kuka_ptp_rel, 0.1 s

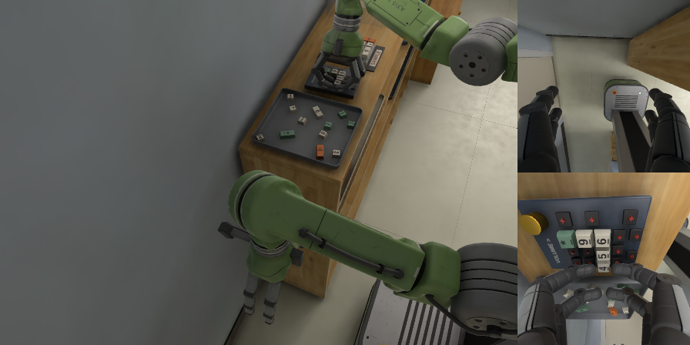R joints 21 -10 63 50 144 141 -71, 486 -269 33, -1 33 -95, -100 -3 0, 18, tips 18 -17 132, 18 17 131, -18 10 130, -18 -11 130. L joints 7 -33 73 73 119 149 -158, 419 242 63, 0 0 -100, 0 -100 0, 126, tips 18 74 147, 18 -74 147, -18 -74 147, -18 74 147. Torso joints 759. Base. Camera 284 452 749, 31 -48 -82, -90 -43 -9

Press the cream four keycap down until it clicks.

R: PTP_REL {A1 -0.24, A2 -0.01, A3 0.52, A4 -0.23, A5 -0.70, A6 0.50, A7 -0.13}
R: GRIP(16.6)
R: SET_index({index_x 0.0, index_y -1.9, index_z -1.0})
